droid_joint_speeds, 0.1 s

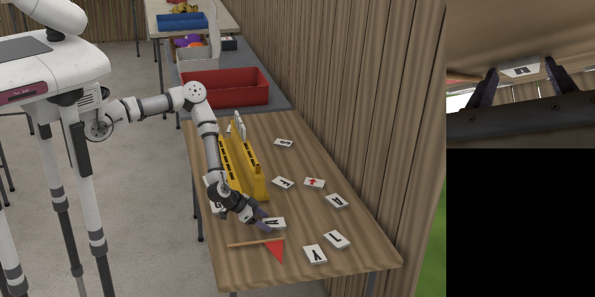R joints 8 97 133 108 159 59 59, 645 -419 18, 62 -43 -66, 57 82 0, 70. Torso joints 675. Base. Camera -318 -1374 1120, 54 67 -51, 77 -64 -2

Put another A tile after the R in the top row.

[0.00, -0.01, 0.00, -0.01, 0.01, 0.00, 0.00, 0.59, 0.000, 0.000, 0.000, 0.00]
